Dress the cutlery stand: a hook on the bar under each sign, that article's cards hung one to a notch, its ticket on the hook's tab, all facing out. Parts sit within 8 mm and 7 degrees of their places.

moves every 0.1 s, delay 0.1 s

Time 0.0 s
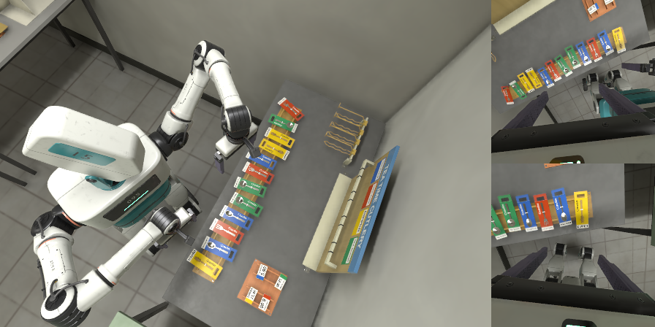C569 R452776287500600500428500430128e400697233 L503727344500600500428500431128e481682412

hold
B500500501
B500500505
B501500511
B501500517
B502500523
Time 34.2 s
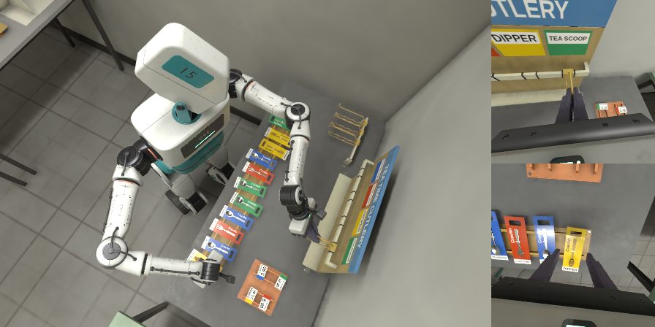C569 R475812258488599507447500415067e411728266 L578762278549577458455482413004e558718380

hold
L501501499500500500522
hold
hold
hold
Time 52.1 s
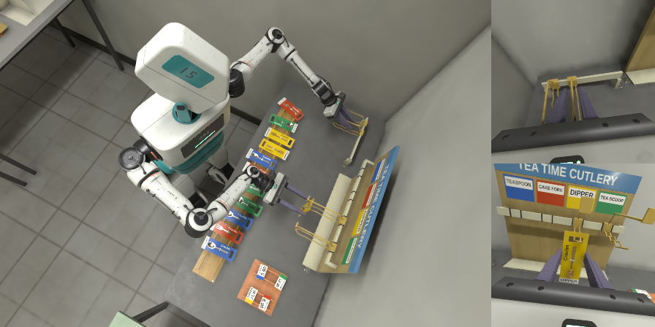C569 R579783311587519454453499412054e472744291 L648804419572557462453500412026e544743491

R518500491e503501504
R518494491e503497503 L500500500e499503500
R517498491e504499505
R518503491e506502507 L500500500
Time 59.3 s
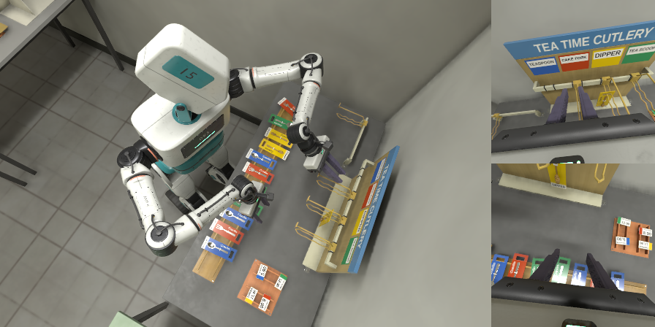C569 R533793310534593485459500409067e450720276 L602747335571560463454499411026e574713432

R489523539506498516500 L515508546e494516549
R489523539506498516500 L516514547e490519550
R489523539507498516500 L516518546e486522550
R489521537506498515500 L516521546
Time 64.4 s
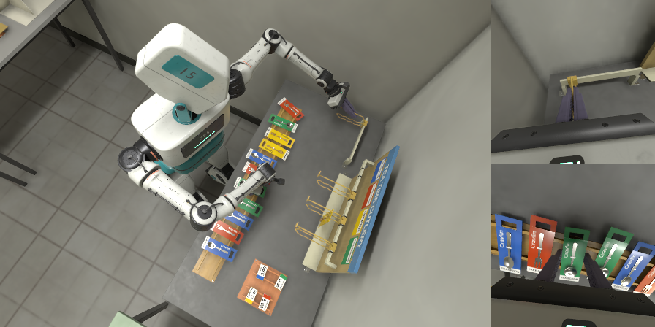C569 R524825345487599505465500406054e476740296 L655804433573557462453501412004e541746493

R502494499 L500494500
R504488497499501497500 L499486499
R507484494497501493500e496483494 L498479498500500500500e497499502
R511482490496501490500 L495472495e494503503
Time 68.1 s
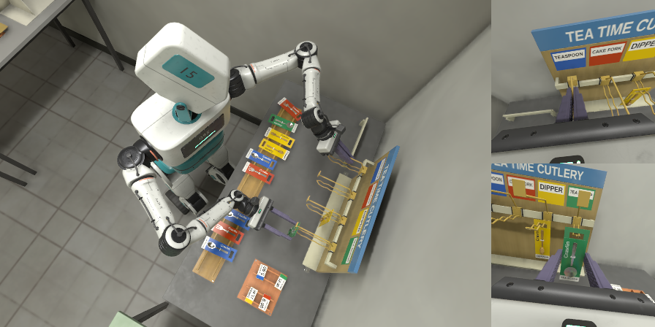C569 R564785288588515454454499411054e454736276 L618754352571560464455500411004e572720451

R518505491e509502505 L502502499
R518500491 L502503499
R518496491 L502505499
R518498491 L502507500
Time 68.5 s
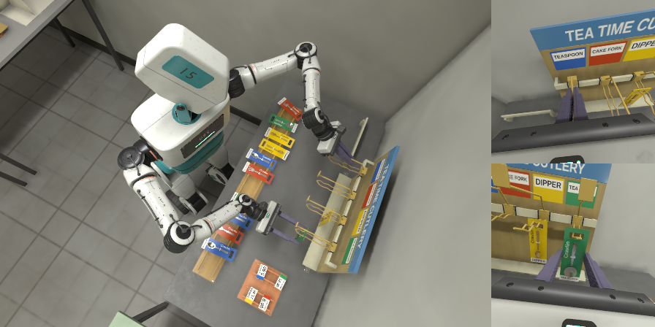C569 R571786284588515455454499411054e458737278 L618754352571560463454500411004e572721451

R518504491 L502509500
R518501491e509500507 L502510500
R518495491 L501509500
R518498491 L501508500
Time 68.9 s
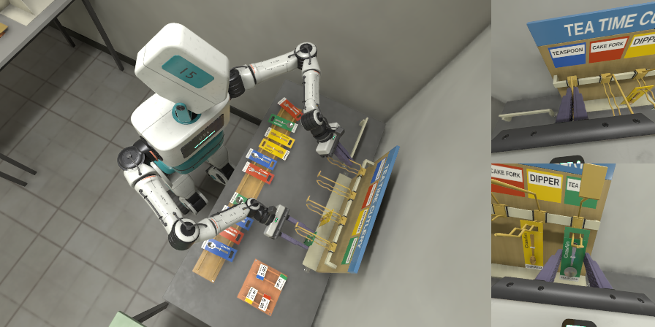C569 R579785279588515455454499411054e461738281 L618758352571560463454499411004e572722451

R517505492500500500511 L501508500
R510506495
R503505499
R500503499
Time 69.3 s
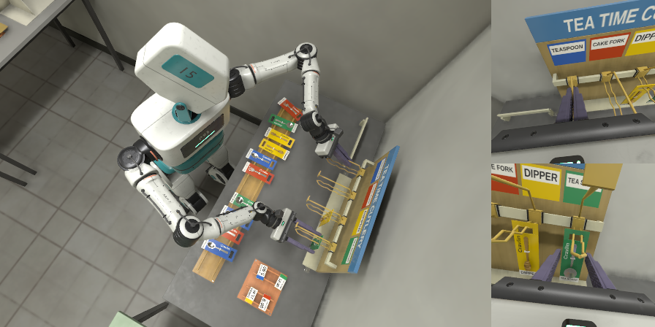C569 R585787277588515454454499411066e464740283 L618760352571560463454499411004e572723452

hold
hold
hold
R497501502501500502500
R493501504502500505500
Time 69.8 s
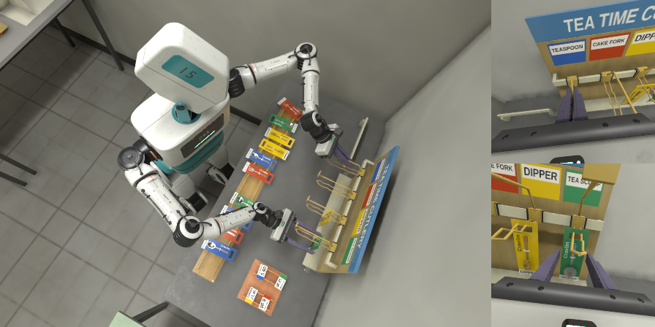C569 R585787276588515455454499411065e464740283 L618760352571560463455499411004e572723452

R486501506504500508500e494481495 Le500500499
R480502509506501511500e492474494
R474503512507501514500e491470495
R470503515508500516497e487468494
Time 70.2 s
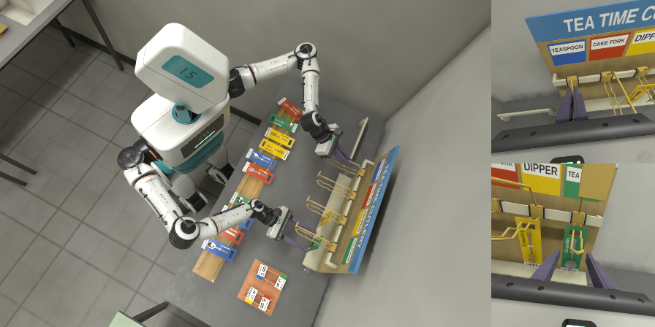C569 R579788279585528455454499411065e462733281 L618760352571560463455499411004e572723452

R468504516509500517497e488467497
R469504517509501517500e490468500
R469504518508501517500e492470503
R470504520508500517500e493471505
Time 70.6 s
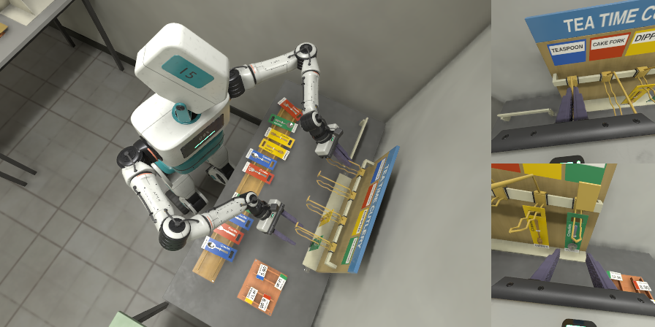C569 R565789286575552460453500412065e457719280 L618760352571560463455499411004e572723452

R471505521509500517500
R471506522509501517500
R472508523509501517500
R473511523509500518500
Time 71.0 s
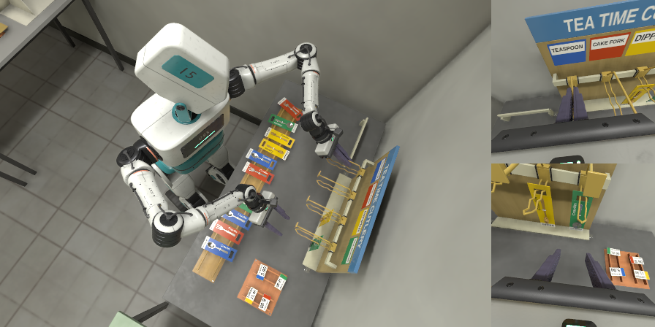C569 R552791296560574468453500412062e454709282 L618760352571559463454499411004e572723452

R473514522509500517500e504496505
R473517521509501517500e505499504
R474519521509501517500
R474519521509500517500
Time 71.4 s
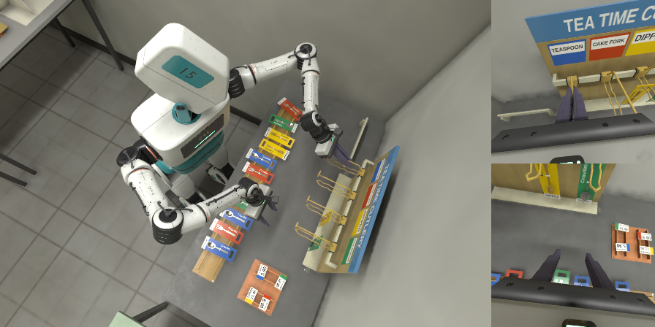C569 R540797306538590479452500412062e455707283 L618760352571559463454499411004e572723452

R473519521509500517500
R473517521509501517500
R473517521508501516500
R473517521508500516500e510513503
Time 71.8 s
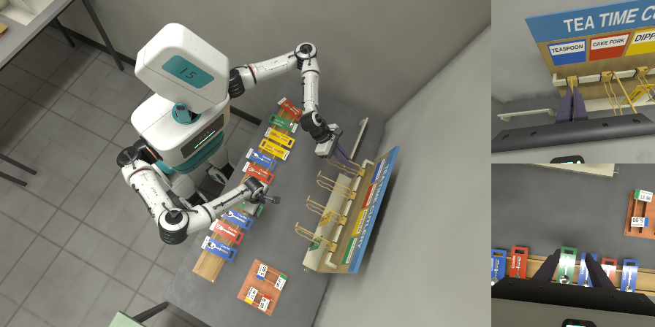C569 R528804315514599492452500412062e459712284 L618760352571559463454499411004e572723452

R476515519508500515500e509512503
R480512516507500513500
R486509512505500509500
R492505507503501505500
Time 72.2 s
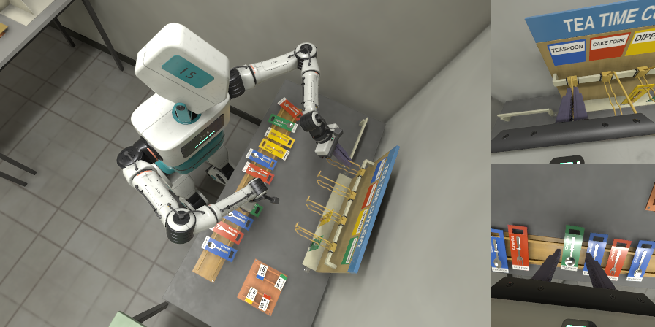C569 R518811324492600504452500412062e463718285 L618760352571559463454499411004e572723452

R496502503
R499501500500500501500
hold
hold
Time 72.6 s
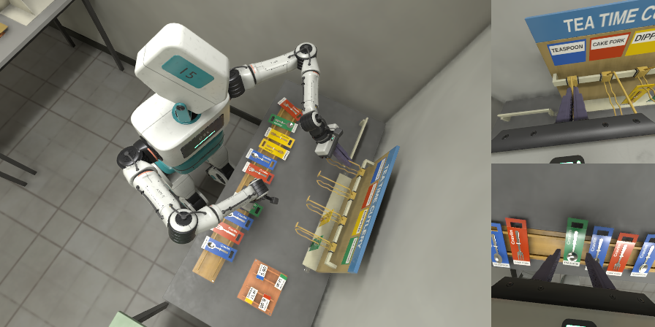C569 R516812326488599506451500413062e463720285 L618760352571559463454499411004e572723452

hold
hold
R501507499 L502502500501500501522
R501515499
R500521499500499499500
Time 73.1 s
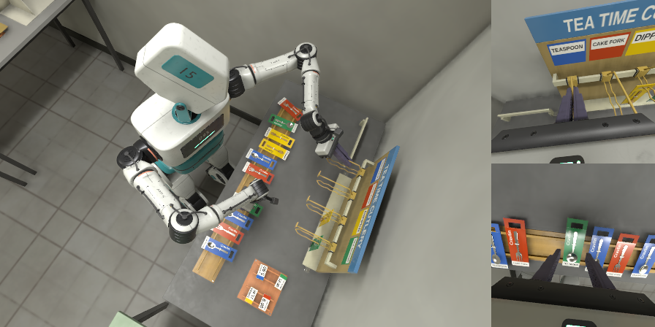C569 R516814325488599506451499413062e464721285 L618760352571560463454500411004e572723452

R500522500 L501502500500499500500
R500519500500500500500
R500515500500500500489
R500509500 L498496500
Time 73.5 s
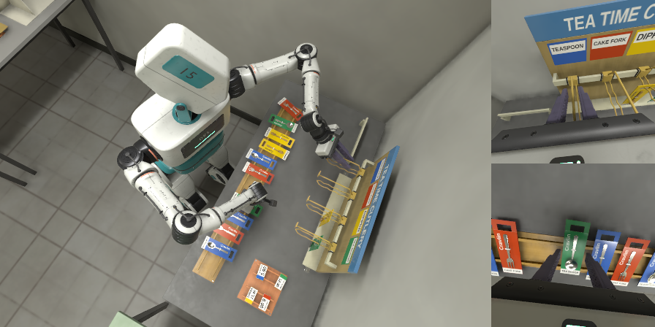C569 R516823325488599506452500412062e465726285 L618760352571560464455500411026e573723451

R500505500 L496490501
Re501499501 L493481503
R500501500 L490474506
L485473511501500502500
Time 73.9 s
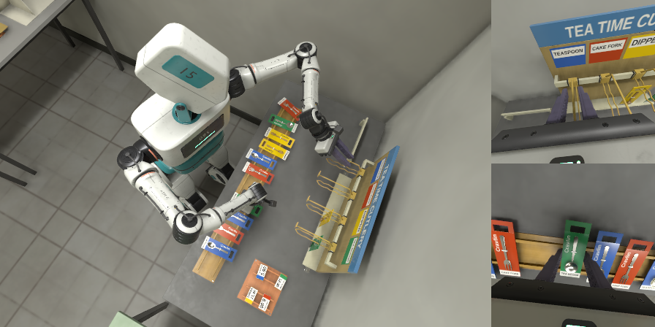C569 R516825325488599506452500412054e465727285 L616754353571560464455500411026e572722452

L481476516503500506500
L478483524505500511500e493490510
L475491530507500515500e493492511
R501498500 L472498534509500518500e494494509
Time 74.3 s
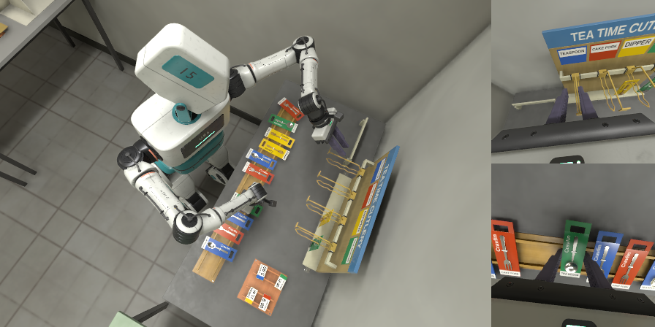C569 R516825325488599506452500412054e465727285 L607745362564570467455499411026e570718455

R502494499 L471503536511500521540
R504488498499500497500 L471509535512503522540
R507485495497500494500 L473515533513508523540
R511483493495500490500 L476523531514518522533
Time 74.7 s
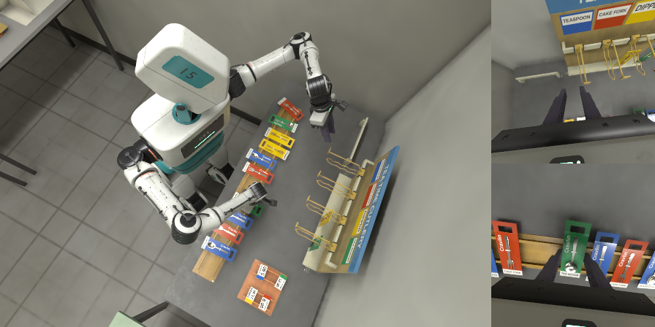C569 R517821325491599505452500412054e465725285 L595747377539590479451500413045e568717460

R514483491493500487500e492477499 L478530530516528520500
R516484489492500485500e492477500 L479532530518536518500
R517485488492500485500e492480500 L481532531519542515500
R518486488492500484500 L484532531518545510500
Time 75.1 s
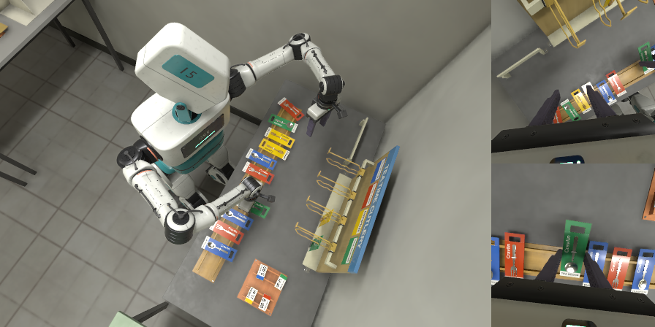C569 R523814320511599494452500412054e461717284 L585760390505600494417501444067e568721462

R518485488492500484500 L486532531516546505500
R518485488492500484500 L487532529510546502500
R518485488491500484500 L488531527505546501500
R517484488491499484500 L489531527502546500500
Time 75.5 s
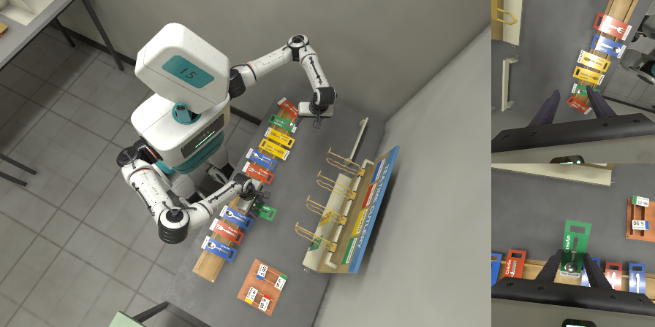C569 R531808315534592482452500412054e458710284 L579774404501599513401500510067e567726465

R517484488492499484500e496493501 L489532525501546500500
R517484487492500484500 L488532525500546500500
R517485486491500484500 L488531525500546500500
R516486485491500484500 L488531524500546501500e463525533
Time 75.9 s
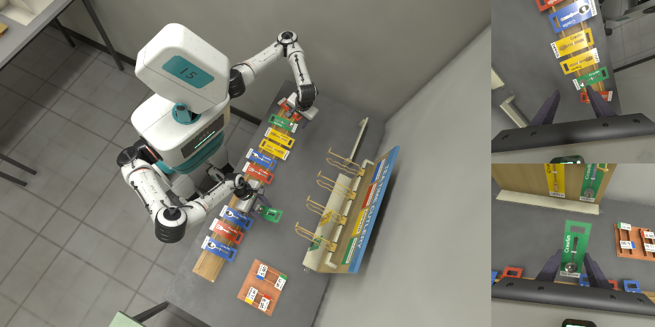C569 R539801309555578471453500412054e456707284 L574788415510599510431500572067e558735479

R515487484492500484500 L488532524500546501500e457527532
R515487483492500483500 L487532524500546500500e451525529
R515486483491500483500 L486531524500546500500e446520527
R515487484491499484500 L488528522500542500500e448515521
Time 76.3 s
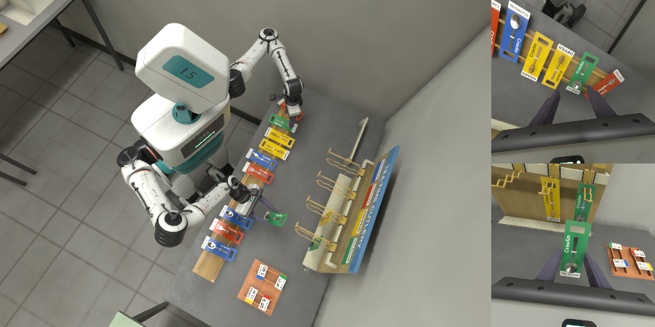C569 R545795302572558462453500412054e456712282 L569802426514599501493500600067e539746494

R516487484492499484500 L490524519501536500500e456510515
R516489484492500483500e502526493 L492517513501525500500e470505509
R516492486492500483500e501535492 L495510507500515500500e482502504
R516495488492500485500e500537493 L498504503500508500500
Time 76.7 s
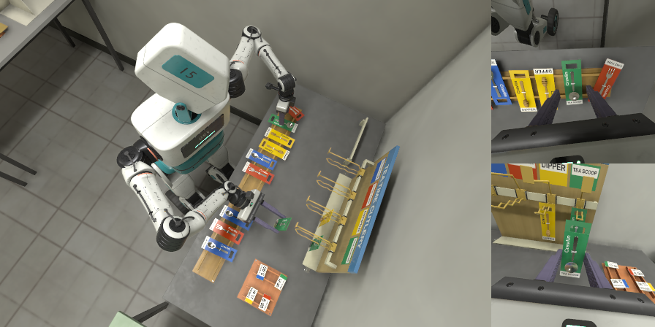C569 R552790295583533456453500412054e456720279 L565811433513599495538500592067e520751501

R514495490493500487500e499533495
R509497493495500491500e500523498 L500500501
R505498496497499495500e499512499
R503499499e501505501
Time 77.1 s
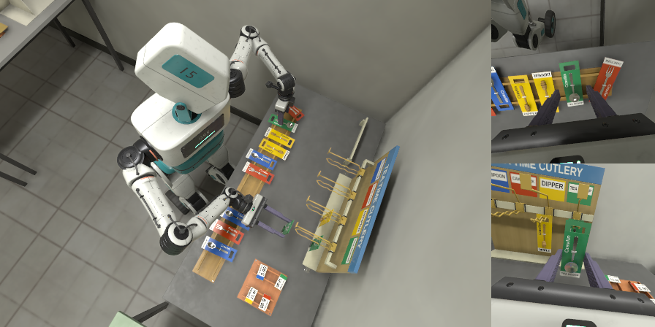C569 R557788291587515454453500411054e456734277 L565812434513599494543500590067e518751502

R501500500500500499500
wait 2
R500500500
hold
R501500499 L500501499
R506499496 L500508499
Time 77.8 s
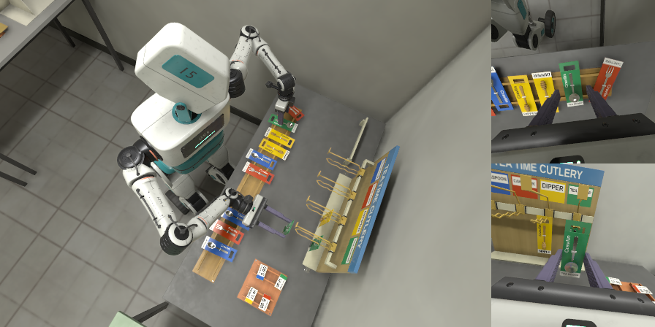C569 R557788291588514454454500411054e456735277 L565812434513599494543500590067e518751502

R512499494499499500500 L500516499
R517502492 L501520498e502500500
R519504491e507502505 L501521498e502501500
R519506491 L500519499e501501500
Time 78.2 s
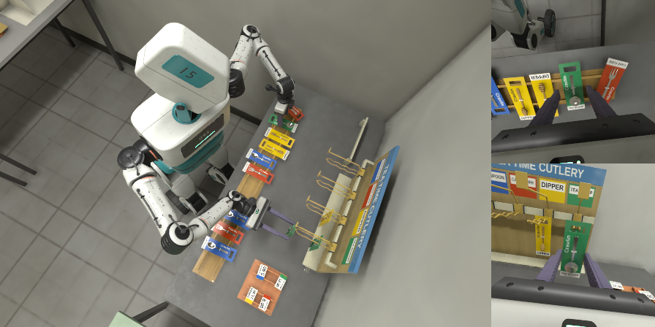C569 R562788288588513455455499411054e457736278 L565818433513599494543500590067e519751502

R518505491 L499515501500500500485
R518500491 L500509500
R518495492 L500504500
R518499491 L500502500
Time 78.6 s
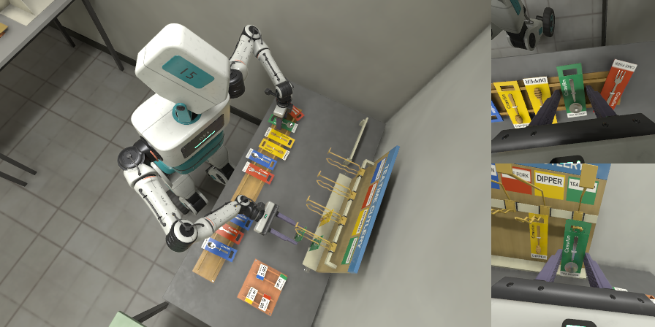C569 R570790284588513455455499411054e460737280 L565824433513599494543500590067e520750502

R516505491500500500519
R510507495
R504504499
R500502500 L500500500
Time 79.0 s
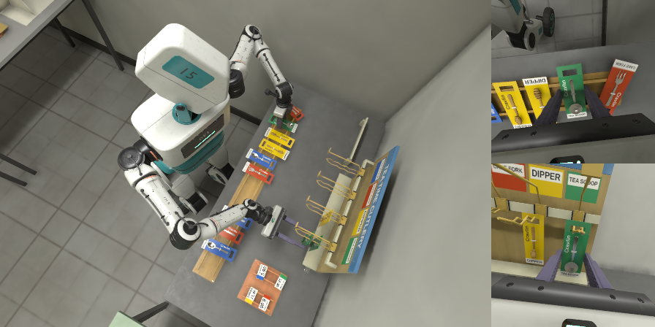C569 R577791281588513455455499411054e462740282 L565825433513599495543500590054e520750502

hold
L500497500500499500500
R499500500 L501493499500497500500
R495500502501500501500 L503488494500491500500
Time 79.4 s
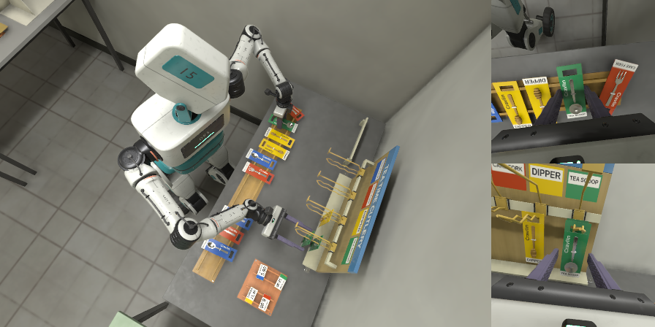C569 R577791281588513455455499411073e462740282 L565824433513599495542500591054e520750502

R489500505502500503500 L504484488500484500500e519504494
R480499509502500505500 L504481479500473500500e536501487
R472498511503500507500 L505480470500464500500e554491479
R468497504504500509500 L505482464500460500500e564480470
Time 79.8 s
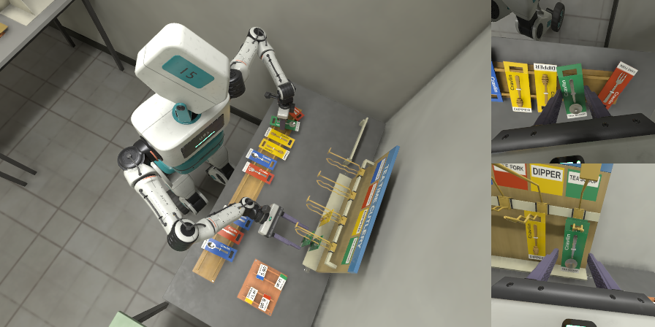C569 R572791283588518455455500411073e460737280 L566818427514599498518500598054e529751499

R467496497505500509500 L504484462500459500500
R467493487505500510500e470472486 L503484459500457500500
R467490477505500511500e464466487 L503483456500455500500
R467489470506500511500e458469488 L504483454499453500500
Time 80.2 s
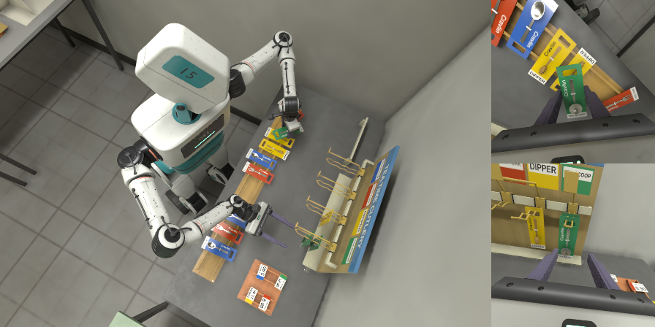C569 R558789282584533457455500411073e449727274 L568810411512599507458499591054e556739481

R467488467506500511500e452478488 L502483453499453500500
R467488467506500512500e451485490 L499485452496453501500
R468488467505500511500e453486494 L496487450492453502500
R468487468505500511500e457488498 L493490448487453502500
